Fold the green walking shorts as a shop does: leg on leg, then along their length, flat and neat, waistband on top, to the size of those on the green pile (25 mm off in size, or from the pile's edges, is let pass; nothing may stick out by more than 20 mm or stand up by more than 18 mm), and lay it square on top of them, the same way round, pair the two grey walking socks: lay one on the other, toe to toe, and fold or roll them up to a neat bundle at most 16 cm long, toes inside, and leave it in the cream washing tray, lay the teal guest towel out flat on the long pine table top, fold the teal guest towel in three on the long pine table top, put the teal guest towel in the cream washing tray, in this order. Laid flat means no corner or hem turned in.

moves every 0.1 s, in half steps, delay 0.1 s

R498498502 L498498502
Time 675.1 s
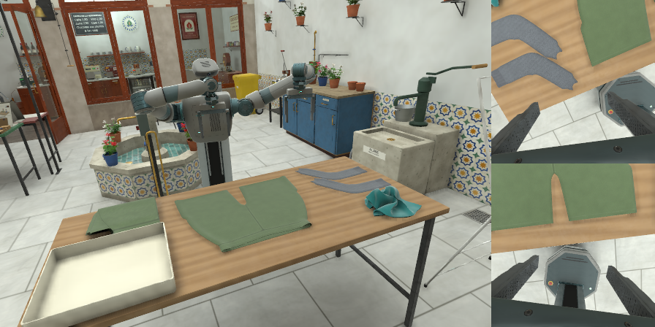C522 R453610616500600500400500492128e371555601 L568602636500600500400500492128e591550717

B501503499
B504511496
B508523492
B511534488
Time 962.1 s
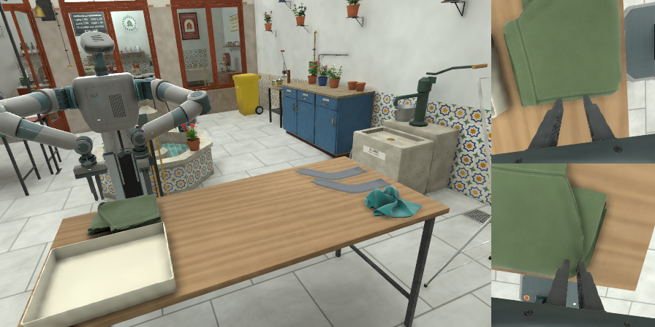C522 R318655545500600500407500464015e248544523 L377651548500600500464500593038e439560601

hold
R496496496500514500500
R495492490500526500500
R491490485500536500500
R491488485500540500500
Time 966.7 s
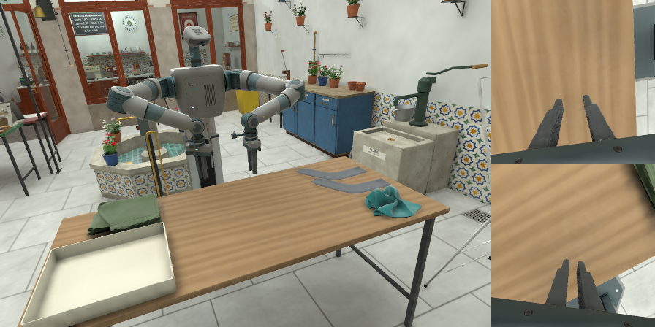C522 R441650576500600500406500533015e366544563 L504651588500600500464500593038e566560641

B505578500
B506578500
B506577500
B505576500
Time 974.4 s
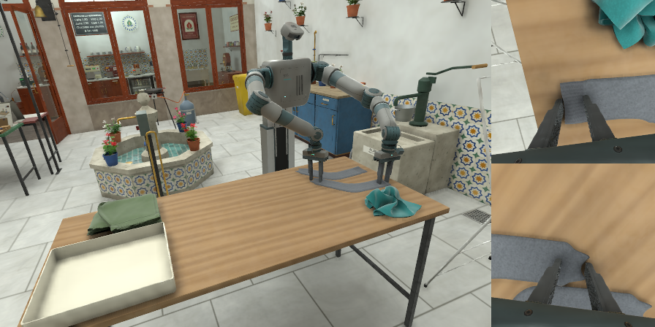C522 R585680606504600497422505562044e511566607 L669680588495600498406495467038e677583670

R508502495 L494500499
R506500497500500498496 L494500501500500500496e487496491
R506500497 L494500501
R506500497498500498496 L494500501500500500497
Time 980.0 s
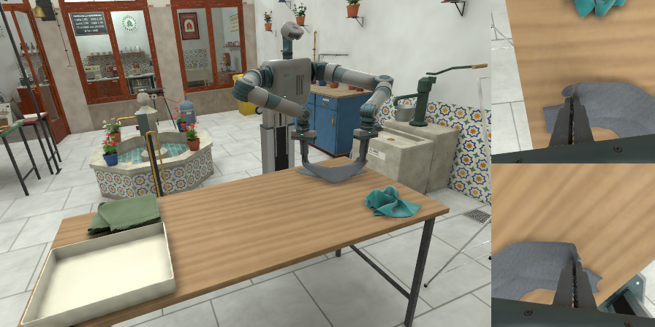C522 R572655618505600497418506557004e494549607 L647655607495600498408495461004e695567679

hold
hold
hold
hold
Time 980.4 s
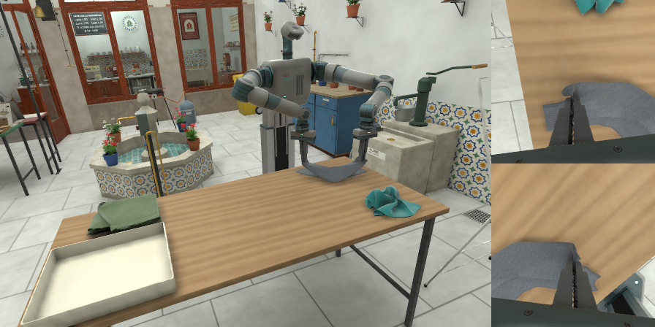C522 R571655618505600497418505557004e494549607 L647655608495600498408495461004e696567679

hold
hold
hold
hold
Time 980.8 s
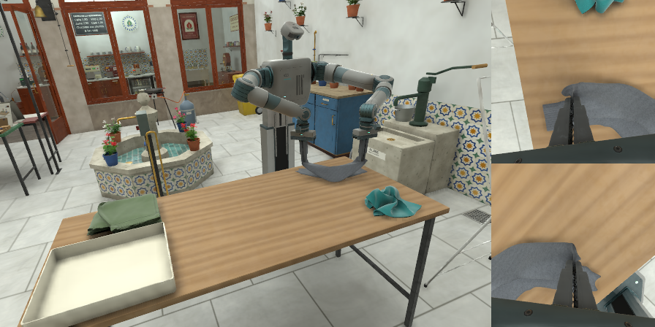C522 R571655619505600497418505557004e494549607 L647655608495600498408495461004e696567679

hold
hold
hold
hold
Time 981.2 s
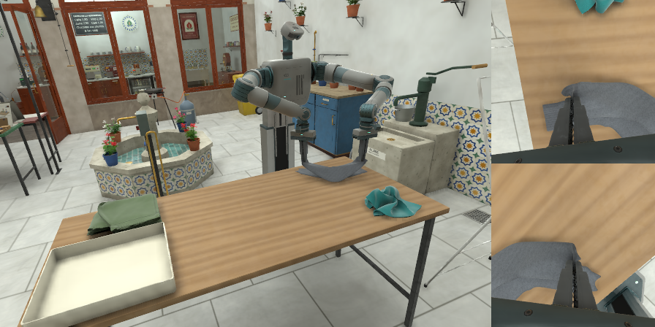C522 R571655619505600497418505557004e494549607 L647655608495600498408495461004e696567679

hold
hold
hold
R503510516 L503510516
R503520530 L503520530
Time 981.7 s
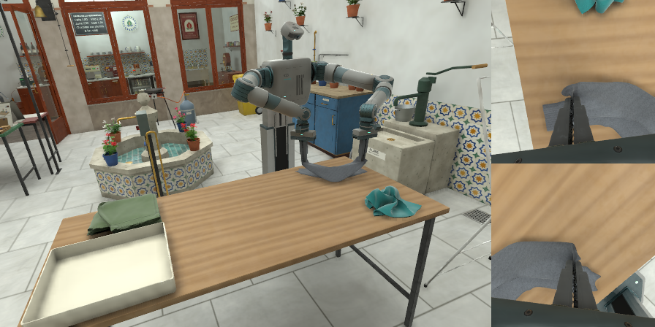C522 R571655619505600497418505557004e494549607 L647655608495600498408495461004e696567679

R506530543 L506530543e517512518
R508532547 L508532547
R508532547 L508534547
R508534547 L508534547
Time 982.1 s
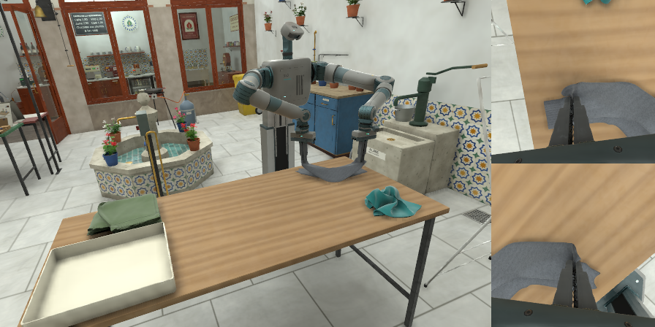C522 R572658623505600497418505557004e496553606 L647658612495600498408495461004e698569682

R506532543e524528498 L506532541
R505530535 L505528535
R506528529 L506526529
R504526524 L504528526
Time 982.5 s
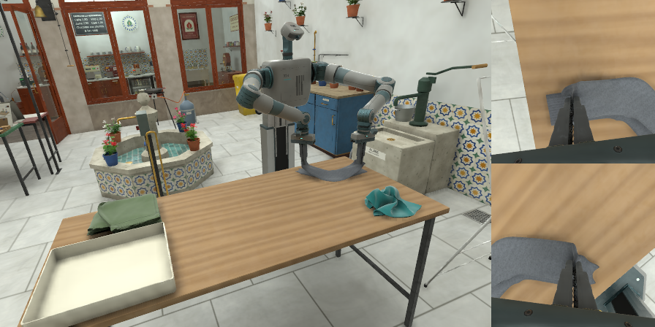C522 R573664630504600497418505557004e500558606 L649664620495600498408495461004e702571686

R504526524 L504528524
R504526524 L504528524
R504526524 L504526524
R504526524 L504526524
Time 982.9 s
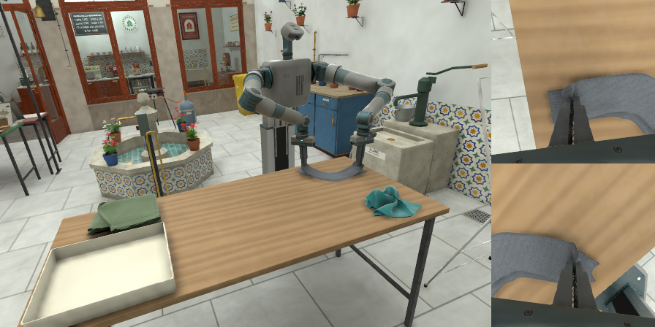C522 R574669634504600497418505557004e502562606 L649669623495600498408495461004e703574688

R504526522 L504524520
R502522518 L503522516
R503520514 L501518514
R501520514 L501518514
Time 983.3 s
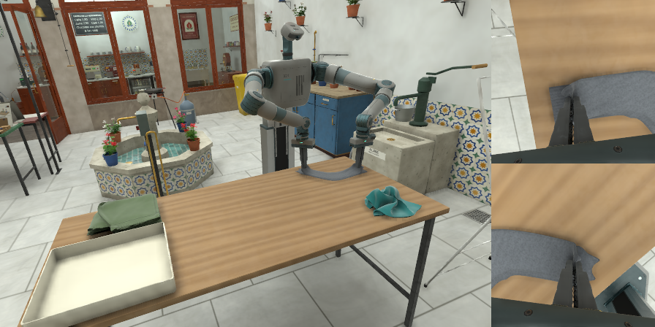C522 R575673637504600497418505557004e504566607 L650673627495600498408495461004e704576690

R501520514 L501518514
R501518512 L501518514
R501516510 L501516510
R499512506 L499512506e494504495
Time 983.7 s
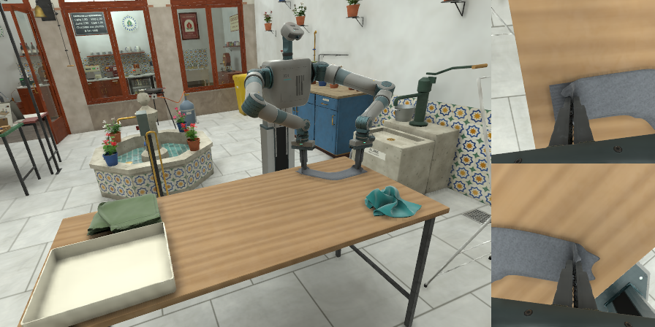C522 R575676639504600497418505557004e505569607 L650676628495600498408495461004e704578692

R500510504 L500510504
R500508502 L500508502
hold
hold
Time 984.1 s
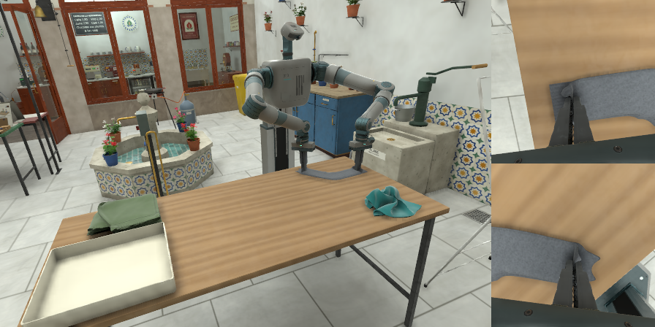C522 R575678639504600497418505557004e506571608 L651678629495600498408495461004e704579692

hold
hold
R496498504500500500510 L502498504500500498510
R491498507500500500518 L506498505500500498516
R489498509 L509496507
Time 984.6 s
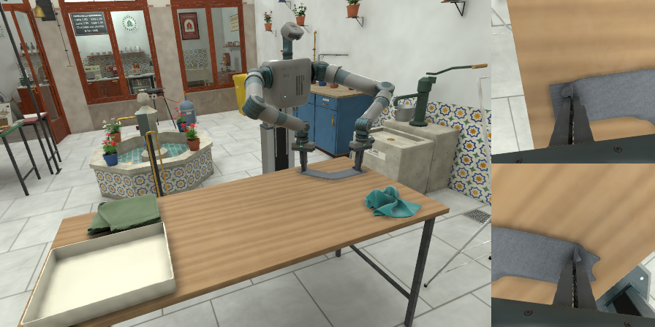C522 R575679639504600497418505557009e506571608 L651679629495600498408495461006e704579692

R487498509500500500509e496496500 L510496505500500500508
R487498509 L509496507
R487496509500500500509 L509496507500498500507
R487496509 L511496507
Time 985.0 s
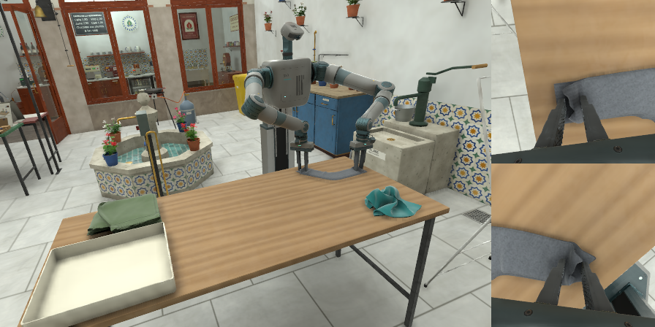C522 R574679640504600497418505557031e505571608 L652678630496600498408495461028e705578692

R487496509500500500509 L511496507500500500508
R487498511 L510496505
R487498511500500500509 L509496507500500500508
R487498511 L509496507
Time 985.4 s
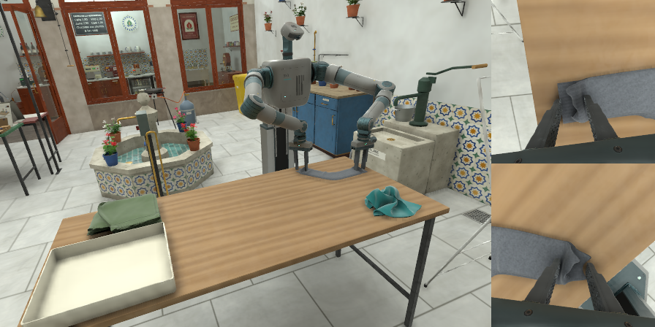C522 R572678642505600497418505557049e503571608 L654678631496600498408495461043e706578694

R489498509 L509496507
R491498507
hold
hold
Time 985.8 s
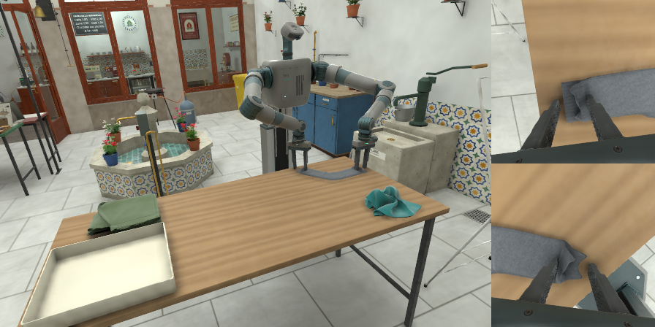C522 R570678643505600497418505557058e502571608 L656678631496600498408495460051e707578695

hold
R500500500498500498500 L500486502500502498500
R500500498 L502472502501504494500
R502500498496502496500 L502462502503504492500
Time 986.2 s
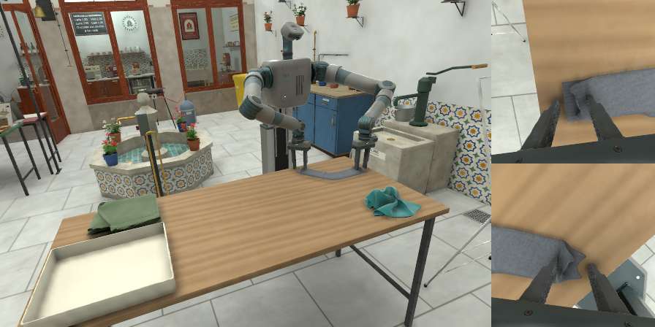C522 R570678643505600497418506557058e502571608 L656677631496600498408496461051e707578695

R502502496 L506456505503504492500
L521454510503504494500
R500504498 L543448516e524464520
L562444522e533460533
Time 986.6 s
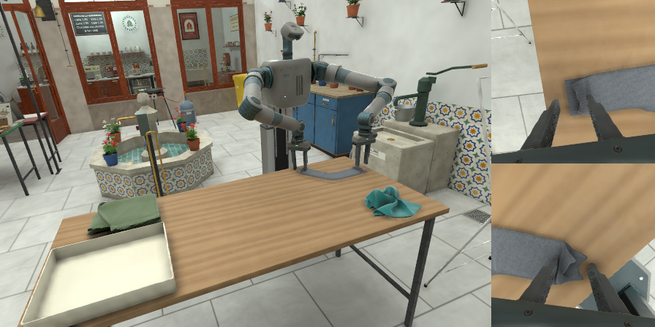C522 R570679642506600496418508557058e501572608 L658670632500600499407500463051e708574694

R500502502 L570446524e537456539
R500502502 L572454524e536466545
L574468525
R498502502 L574476525
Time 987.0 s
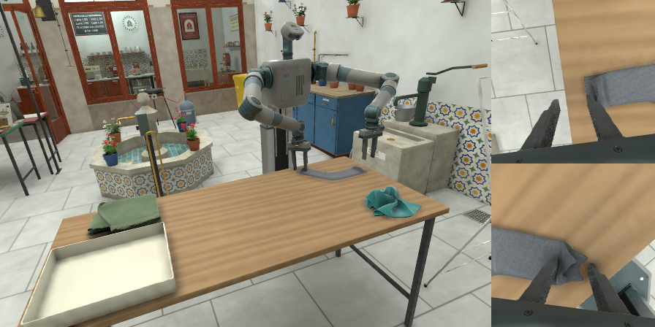C522 R571679642506600496418508557058e501573608 L669663635500600499407500463051e714567701

R498502502 L570482522
L551486517
L529492511
hold
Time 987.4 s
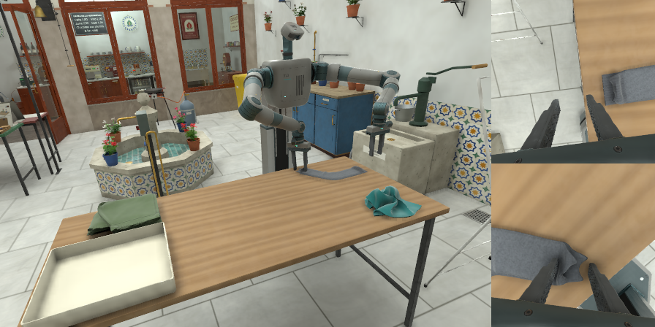C522 R571679642506600496418508557057e501573608 L679660639500600500407500463051e718565709

hold
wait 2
R498502502
R500504502500500498497
R500504500
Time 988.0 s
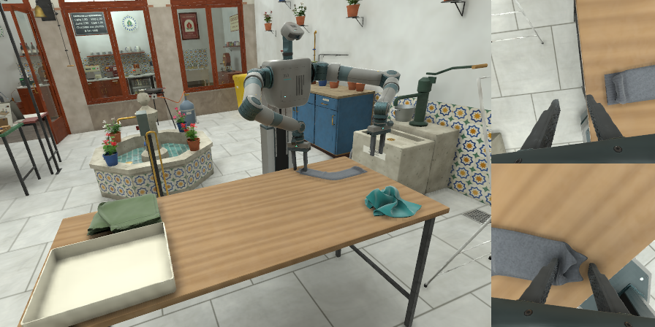C522 R571679642506600496418508557057e501573608 L680660639500600500407500463051e719565710

R504504498498500498496
L498498500
R506502497498500498495
R508502495
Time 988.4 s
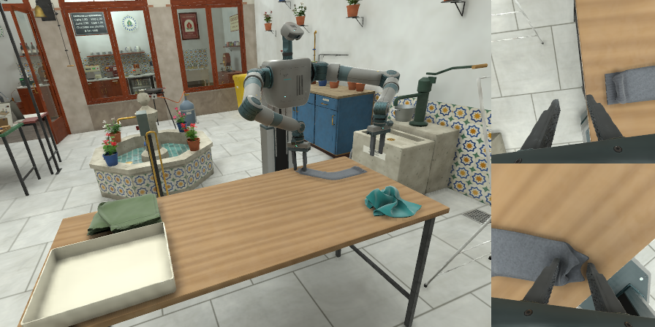C522 R570679643506600496418507557051e501573608 L680660639500600500407500463051e719565709

R508502495500500498496
R508502495
R506502497500500500495
R504502496
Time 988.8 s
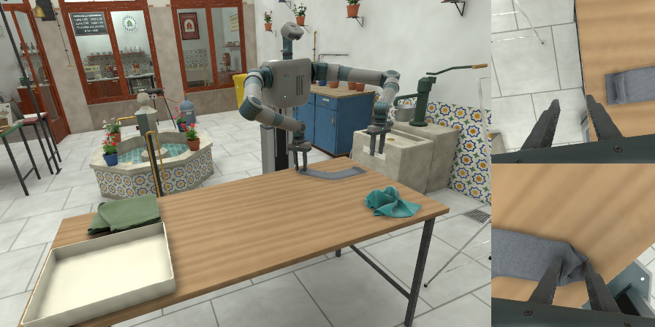C522 R571680642506600496418508557043e502573608 L680660639500600500407500463051e719565709

R504502496500500500497
R504502496
R502502498500500500496
R504502498
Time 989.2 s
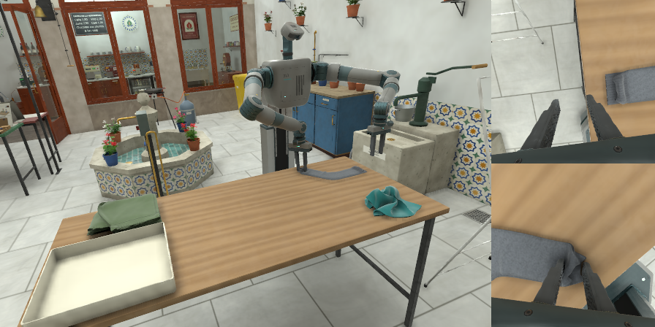C522 R573680641506600496418508557035e502573608 L680660639500600500407500463051e719565709

R502500498500500500496
R504500498
R502502498500500500497
R504502498
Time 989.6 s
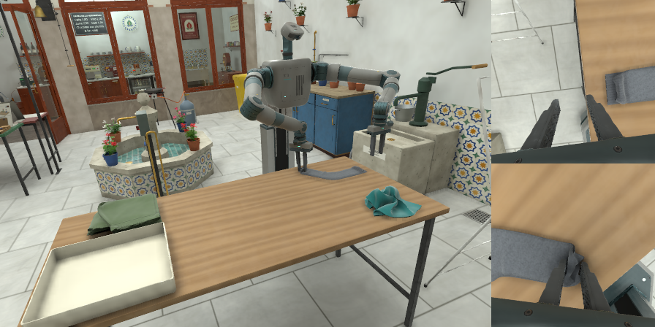C522 R573679640507600495418508557024e503573608 L680660639500600500407500463051e719565709

R502502498500500500496
R504500496
R502500498500500500496
R504502496
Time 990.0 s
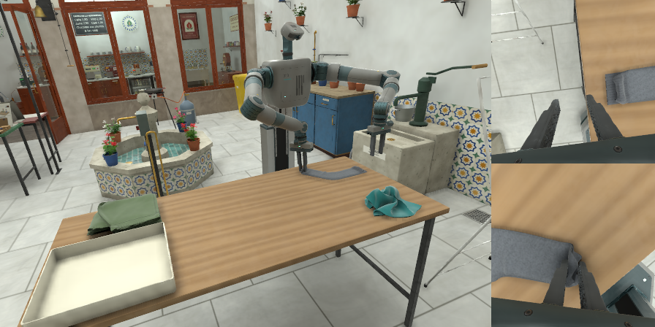C522 R574679640507600495418508557016e503573608 L680660639500600500407500463051e719565709

R504502498500500500496
R504502496
R502500498500500500497
R504500496
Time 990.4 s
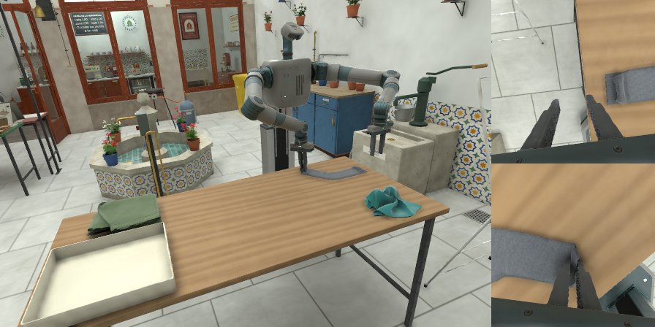C522 R575679640507600495418508557011e504572608 L680660639500600500407500463051e719565709

hold
R502502498
hold
hold
R500502500500500500495
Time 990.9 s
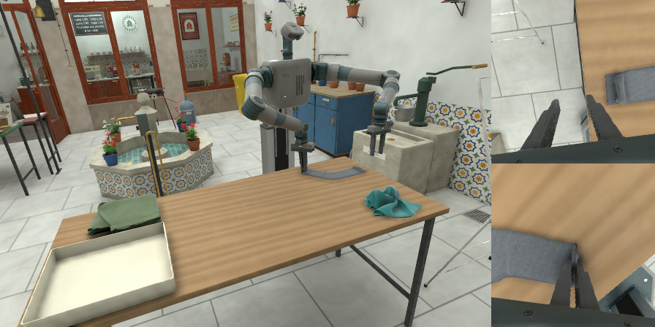C522 R575679639507600495418508557008e504572608 L680660639500600500407500463051e719565709

hold
hold
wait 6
R500492500502500502500e508488497
R500482500504500504500e510480495
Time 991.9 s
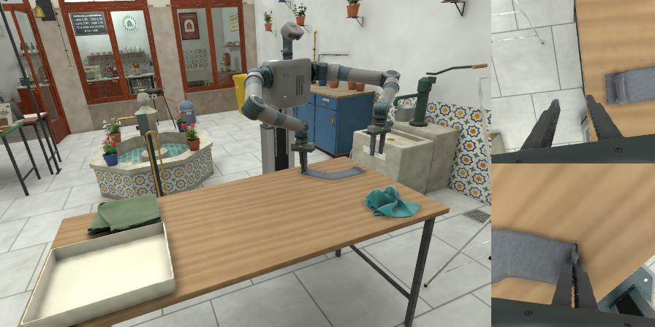C522 R576679639507600495418508557005e505572608 L680660639500600500407500463051e719565709

R502472498e519468494
R504468498505500507500e515470493
R506468497505500508500e523470494
R508470495507500511500e527472494
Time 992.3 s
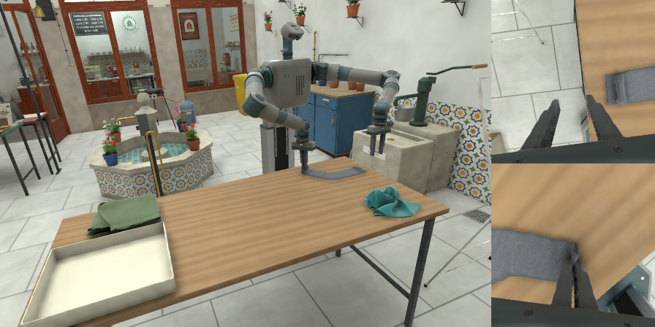C522 R576676638505600497418505557005e506568607 L680660639500600500407500463051e719565709

R511472491507500513500e535472495
R513472489509500513500e535470495
R515474491509500513500
R515474489509500513500
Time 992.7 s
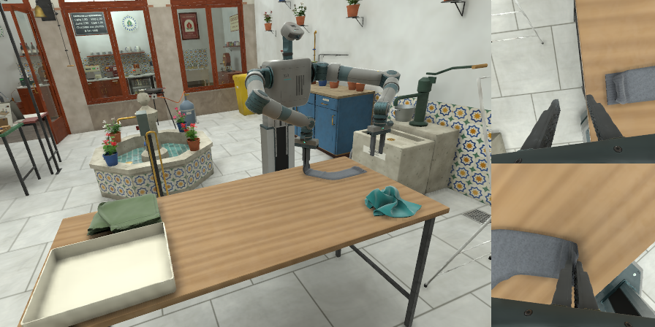C522 R578672637499600500418499557005e511564606 L680660639500600500407500463051e719565709

R517476489509500513500
R519478486511500513500
R523480486511500515500
R524482484511500515500
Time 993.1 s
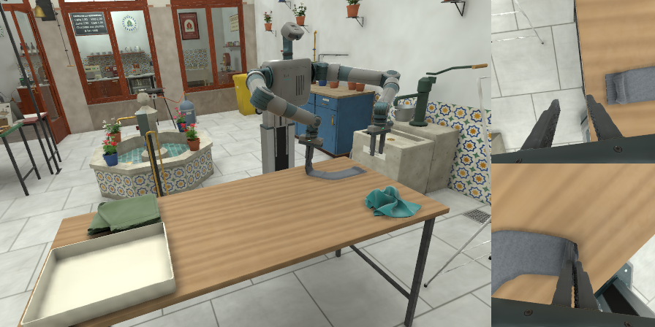C522 R581668635491599506418489557005e516561606 L680660639500600500407500463051e719565709

R524482484511500515500
R526484482511500517500
R528488480512500519500
R532494479514500523500
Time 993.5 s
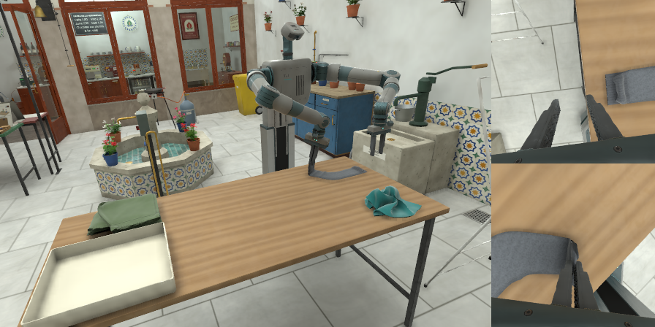C522 R584666633484598512420480556005e523559606 L680660639500600500407500463051e719565709

R534496477516500524500
R534498475516500524500
R532502477514500521500
R528506480512500519500
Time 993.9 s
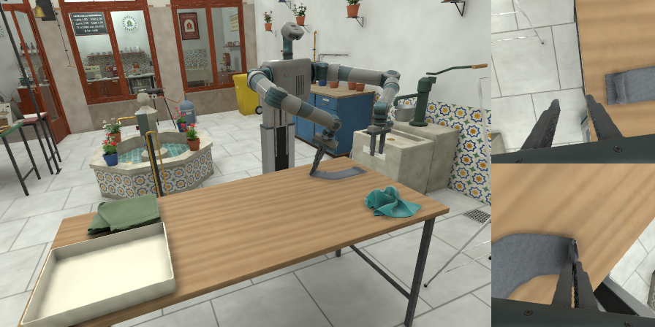C522 R590665629472594520423466554005e535562608 L680660639500600500407500463051e719565709

R524510484511500517500
R521510486511500517500
R519512486511500515500
R519512486511500515500
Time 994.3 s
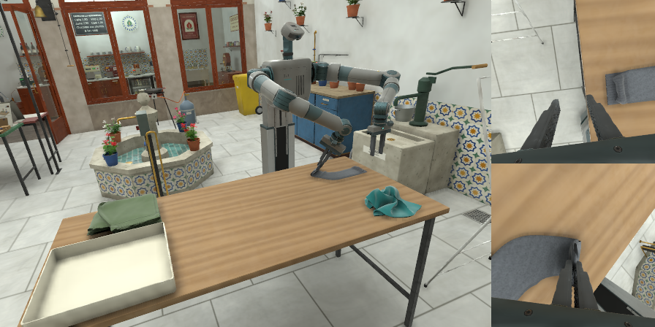C522 R595666625462588527428453551005e545567612 L680660639500600500407500463051e719565709

R517514485509500513500
R515516489507498511500
R515516491505498510500
R513516491505498508500
